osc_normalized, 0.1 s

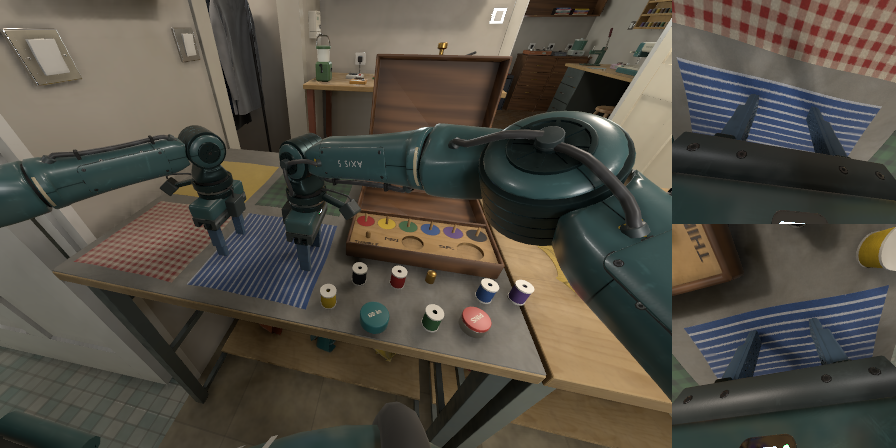R 475 147 19, -1 1 -100, -100 1 1, 61. L 480 330 18, 0 1 -100, 100 -2 0, 61. Base. Head 12 38. Camera 114 18 390, 77 16 -61, 21 -98 0

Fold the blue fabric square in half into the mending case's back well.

[0.000, 0.000, -0.008, 0.000, 0.000, 0.000, -0.11, 0.000, 0.000, 0.000, 0.000, 0.000, 0.000, -0.11, 0.000, 0.000, 0.000, 0.000, 0.000]
